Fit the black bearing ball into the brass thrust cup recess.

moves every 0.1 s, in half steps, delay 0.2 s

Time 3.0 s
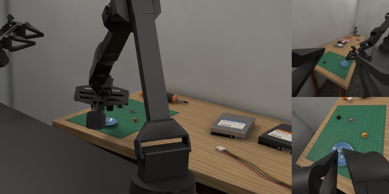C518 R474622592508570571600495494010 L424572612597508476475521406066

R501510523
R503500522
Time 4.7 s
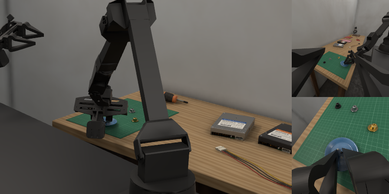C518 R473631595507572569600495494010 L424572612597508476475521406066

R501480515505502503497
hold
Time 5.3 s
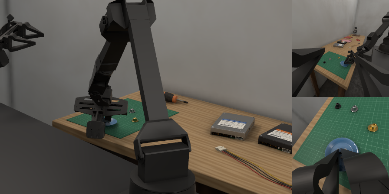C518 R473631595507572569600496494004 L424572612597508476475521406066

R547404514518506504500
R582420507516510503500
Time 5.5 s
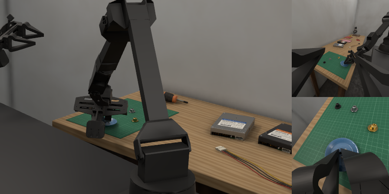C518 R473630595507572569600496494005 L424572612597508476475521406066

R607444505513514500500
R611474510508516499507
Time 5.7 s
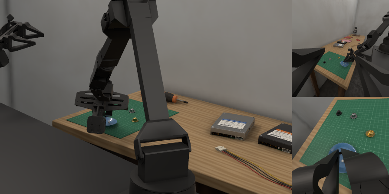C518 R475625596507570571600497493005 L424572612597508476475521406066

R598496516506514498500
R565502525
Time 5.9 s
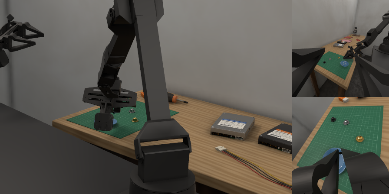C518 R485623595511568572599497488006 L424572612597508476475521406066

R536502532506504500500
R513500532504502501500
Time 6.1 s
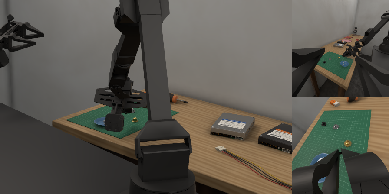C518 R491623596513568572599497485005 L424572612597508476475521406066

R502490531
hold
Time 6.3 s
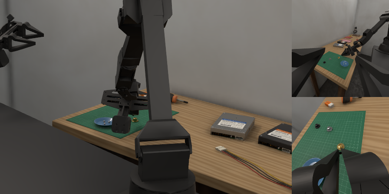C518 R495625597515568572599496483005 L424572612597508476475521406066

hold
R503480516
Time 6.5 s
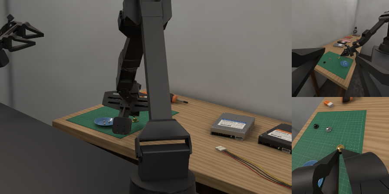C518 R495626599515568572598496483005 L424572612597508476475521406066

R503478516
hold
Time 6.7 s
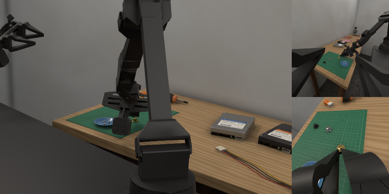C518 R495627599515568572598496483005 L424572612597508476475521406066

hold
R506480523
R508482531
R510484537
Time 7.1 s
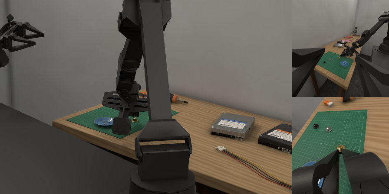C518 R495627599515568572599496483005 L424572612597508476475521406066

R512486536
R511486532
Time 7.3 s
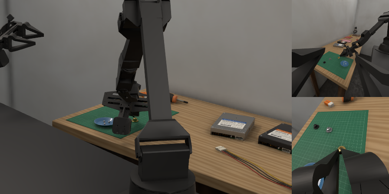C518 R495627600515568572599496483005 L424572612597508476475521406066

R507484527
R505482522
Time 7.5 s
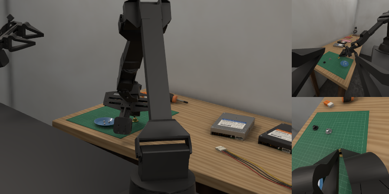C518 R496628602515568572599496483005 L424572612597508476475521406066

hold
hold
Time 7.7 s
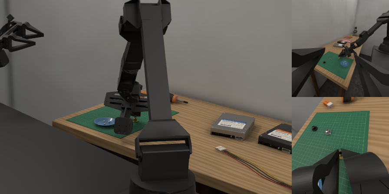C518 R496628603515568572598496483005 L424572612597508476475521406066

hold
R503478516506500500510
R503478516506500500507
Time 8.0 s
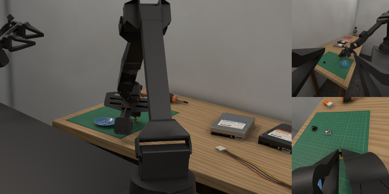C518 R496628603515568572598496483005 L424572612597508476475521406066

hold
hold
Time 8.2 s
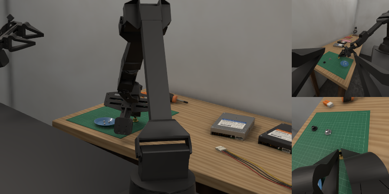C518 R496628603515568572599496483014 L424572612597508476475521406066

R503472516507502502500
R502448518511502503500
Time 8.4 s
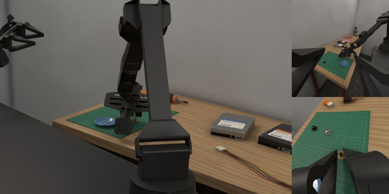C518 R496628603515568572599496484012 L424572612597508476475521406066

R501422521516502503500
R497402509
R492386494517500501522
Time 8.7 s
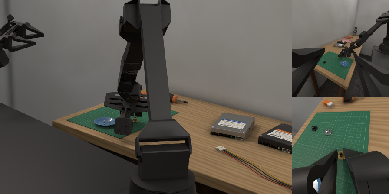C518 R496628604515568572599496483012 L424572612597508476475521406066

R488386470
R481394454512498498500
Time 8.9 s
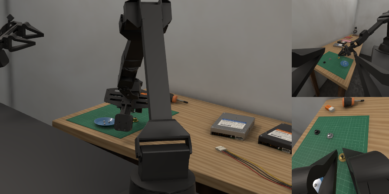C518 R496623604515566574598497483012 L424572612597508476475521406066

R477404449
R478416452508496499500
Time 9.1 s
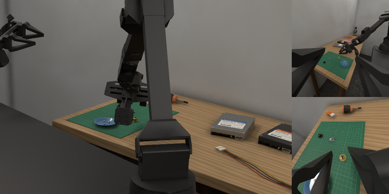C518 R496617601516565575598497482034 L424572612597508476475521406066

R485436467
R492452482506498500500
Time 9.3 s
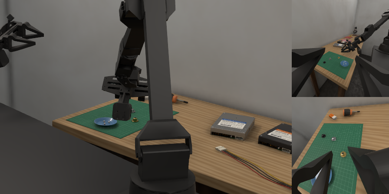C518 R495612597516564575598496483034 L424572612597508476475521406066

hold
hold
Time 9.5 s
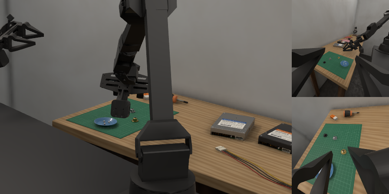C518 R494610594515564576599496483034 L424572612597508476475521406066

hold
R493464504
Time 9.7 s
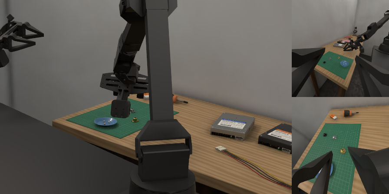C518 R494610593516564575598496483034 L424572612597508476475521406066

hold
hold
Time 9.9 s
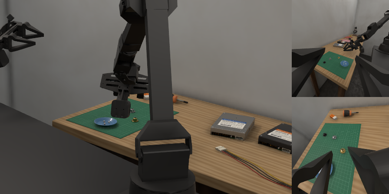C518 R494610593516564575598496483034 L424572612597508476475521406066

hold
hold
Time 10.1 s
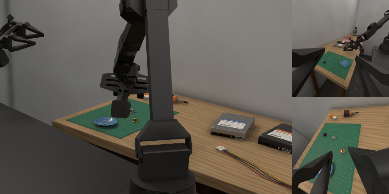C518 R494610593516564575598496483034 L424572612597508476475521406066

hold
hold
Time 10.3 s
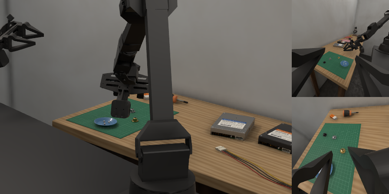C518 R494610593516564575598496483034 L424572612597508476475521406066

hold
hold
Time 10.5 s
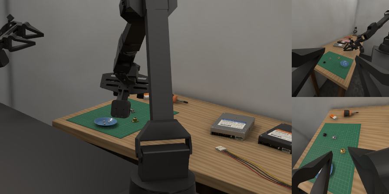C518 R494610593516564575598496483034 L424572612597508476475521406066

done
